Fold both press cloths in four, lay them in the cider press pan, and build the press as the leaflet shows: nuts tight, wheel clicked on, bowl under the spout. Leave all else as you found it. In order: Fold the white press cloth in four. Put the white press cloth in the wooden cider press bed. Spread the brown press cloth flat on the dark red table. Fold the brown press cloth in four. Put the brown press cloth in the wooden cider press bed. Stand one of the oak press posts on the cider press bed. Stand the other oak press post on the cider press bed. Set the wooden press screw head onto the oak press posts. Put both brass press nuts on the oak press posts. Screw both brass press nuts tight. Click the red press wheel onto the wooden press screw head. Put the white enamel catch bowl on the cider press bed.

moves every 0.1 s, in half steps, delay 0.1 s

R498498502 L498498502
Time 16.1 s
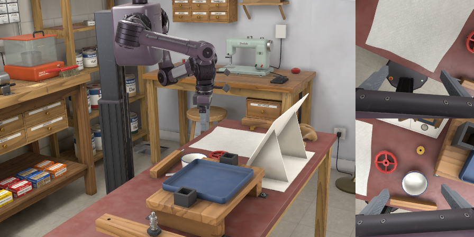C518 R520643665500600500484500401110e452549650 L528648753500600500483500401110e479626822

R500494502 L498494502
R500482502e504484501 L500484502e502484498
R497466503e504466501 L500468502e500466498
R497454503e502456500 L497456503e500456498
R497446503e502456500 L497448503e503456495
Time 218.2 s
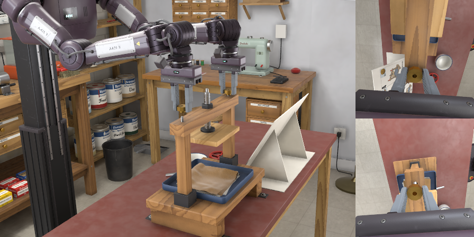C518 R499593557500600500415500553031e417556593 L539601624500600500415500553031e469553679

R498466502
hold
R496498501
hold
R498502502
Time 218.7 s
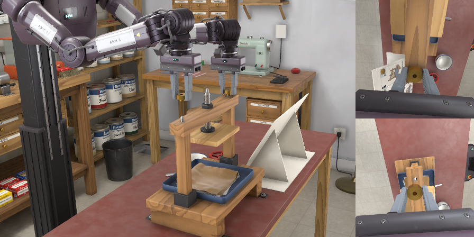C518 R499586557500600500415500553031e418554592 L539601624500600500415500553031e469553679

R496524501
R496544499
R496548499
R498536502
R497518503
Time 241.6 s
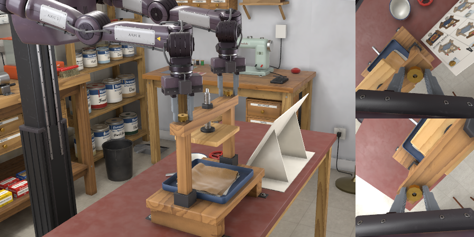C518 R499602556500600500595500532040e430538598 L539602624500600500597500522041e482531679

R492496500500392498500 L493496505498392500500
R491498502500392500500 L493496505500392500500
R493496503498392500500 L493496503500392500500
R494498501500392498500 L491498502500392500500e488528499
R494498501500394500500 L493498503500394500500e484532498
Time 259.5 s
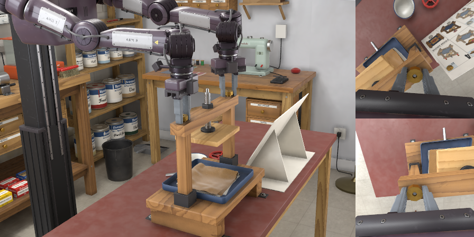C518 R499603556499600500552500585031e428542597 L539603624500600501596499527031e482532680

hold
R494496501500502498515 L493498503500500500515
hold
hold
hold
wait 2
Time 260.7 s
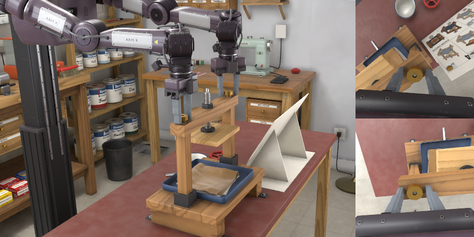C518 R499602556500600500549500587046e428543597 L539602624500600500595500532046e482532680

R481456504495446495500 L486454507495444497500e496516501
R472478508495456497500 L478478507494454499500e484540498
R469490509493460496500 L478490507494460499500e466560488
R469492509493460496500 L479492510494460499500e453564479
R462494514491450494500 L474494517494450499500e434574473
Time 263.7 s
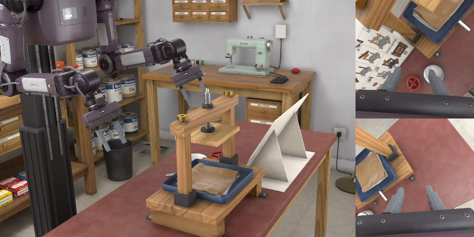C518 R445628570538591483420523445046e351584630 L514618654539590479408536487064e423586719

R445552508484448507500 L528582556477450501508
R448554504484448509500 L533584553477450501500
R449554501484448509500 L532586550480450499509
R449554501484450509500 L530584550480450499500
R452548503484454507500 L529582552479450501509
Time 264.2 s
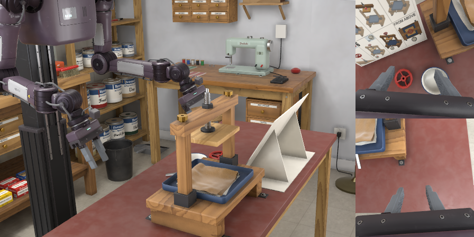C518 R431643572538592488456507411046e341582632 L523641668548586481426528439084e416586719

R470528505491472504500 L531582554479450501500
R489508504 L531584554478450499509
R499500504500500500500 L531584554478450499500
L531584554479450501508
L531584552479450501500
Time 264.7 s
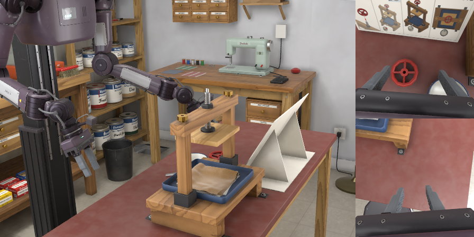C518 R426648572538592489472500404046e334580628 L531665684554583489464511407108e419586710

L527574545480454499500
L513542525488472499500
L502510509
hold
hold
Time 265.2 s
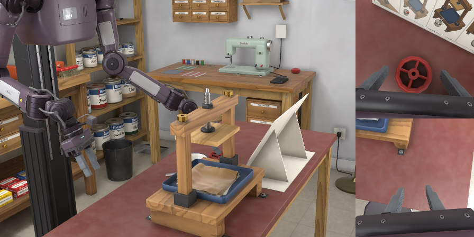C518 R426648572538592489472500404046e334580628 L536678691556582494490500401110e429585705

R498500500
hold
L502500498
hold
hold
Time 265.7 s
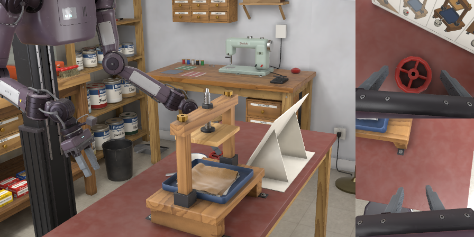C518 R426648572538592489472500404046e334580628 L536678691556582494490500401110e429585705

R498498502 L500498502
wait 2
L500524502500498500500
L502550502
L505550503500498500500
L506538501
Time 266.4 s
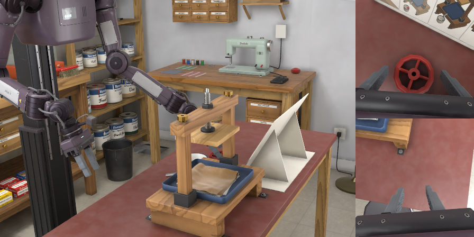C518 R426648572538592489472500404046e334580628 L537684691556583495491500400110e435584705

L500520500
hold
hold
L498498500500500500460
L500498500500500500460
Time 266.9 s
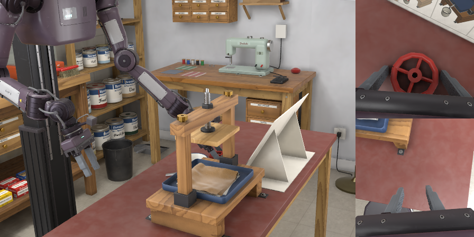C518 R426648572538592489472500404046e334580628 L538689691556582495491500400110e441582705

L500498502500500500460
L498498502500500500460
L498498500500500500460
L498498500500500500490
L498498500500500500490
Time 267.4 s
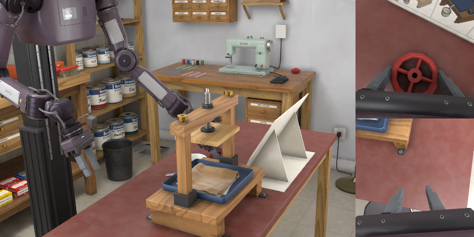C518 R426648572538592489472500404046e334580628 L538689691556583495491500400092e441582705

L498498502500500500490
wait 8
L496498501
hold
L498498502
hold
L500492502
L498462500
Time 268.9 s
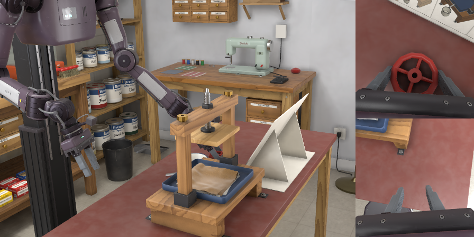C518 R426648572538592489472500404046e334580628 L537689691556583495491500400092e441582705

L497428493
L490412479495502497500
L484410462491506496500
L481412450489508495500
L480412442487508495500e448500494
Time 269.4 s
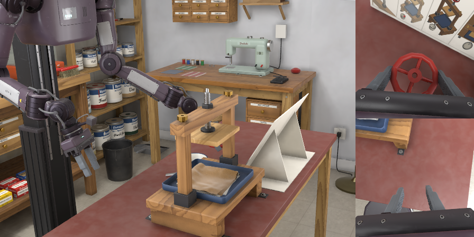C518 R426648572538592489472500404046e334580628 L535672687557582491489497401092e425585704

L481412440487508495500e457500511
L479412440486508497500e465502519
L478414442484508496500e472502524
L478414442485508494500e476500517
L477412439487510495500e481500518
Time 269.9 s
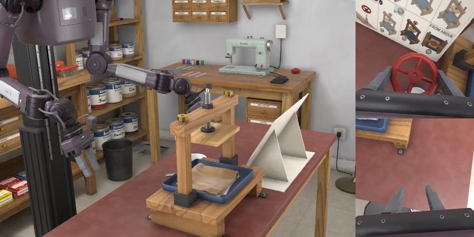C518 R426648572538592489472500404046e334580628 L530648670558578477482484403092e412585707

L477412437486510497500e486500509
L479414438484508496500e492500506
L482416436484508496500e499500506
L482420434487508495500
L485420433487508495500e511500496
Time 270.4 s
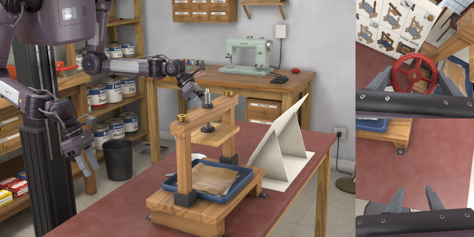C518 R426648572538592489472500404046e334580628 L524624653558571462473472408092e408585710

L485424429492510498500e532504505
L488428427500510498500
L492432426509510498500
L493434424515510499500
L493440423518510502500
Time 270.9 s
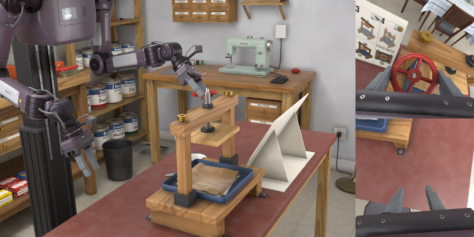C518 R426648572538592489472500404046e334580628 L520604633557569455464471411092e418586710

L495442421518510502500
L498442420518510500500
L498444418518510500500
L498444418518510500500
L499444416518510500500
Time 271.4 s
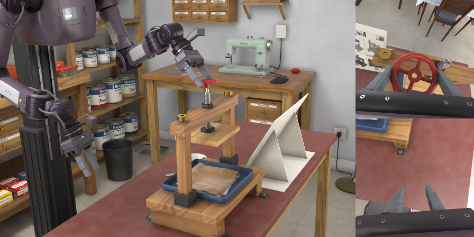C518 R426648572538592489472500404046e334580628 L520588610552577463456487411092e446579700

L499442416518510502500
L497446421516510502500
L496466454508508500500
L498486489
hold
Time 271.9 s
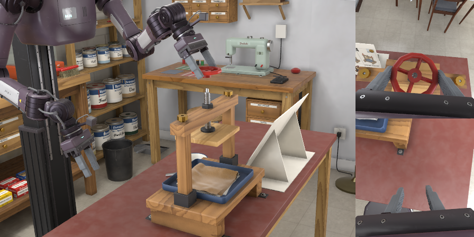C518 R426648572538592489472501404046e334580628 L520576588549583472449501414092e459565680

hold
hold
hold
L498500500
L500500502
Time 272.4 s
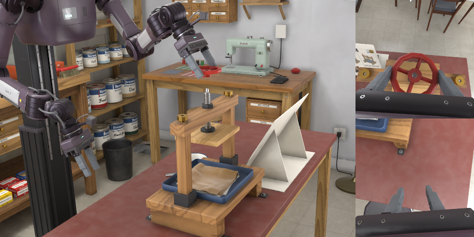C518 R426648572538592489472500404046e334580628 L520575589549582471449500414092e458565680

hold
hold
hold
hold
L499516504500498500500
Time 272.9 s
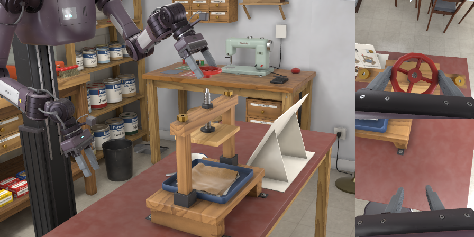C518 R426648572538592489472500404046e334580628 L520576589549582471449500414092e458565680

L499534506
L499536506
L497524503
L497510503
hold
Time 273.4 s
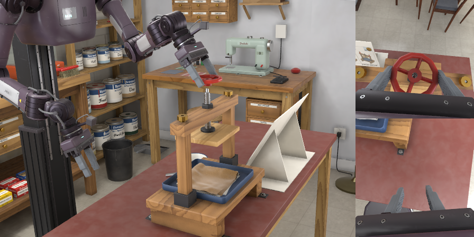C518 R426648572538592489472501404046e334580628 L520583589549582471449500414092e457567682

L499498504
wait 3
L497496505
hold
hold
L499496504
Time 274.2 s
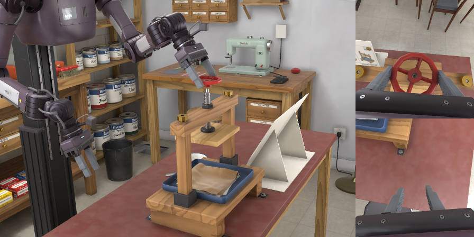C518 R426648572538592489472500404046e334580628 L520583590549583471449500414092e457567682

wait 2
L500500502
L498504502
L498506502
L499508504
L499510504
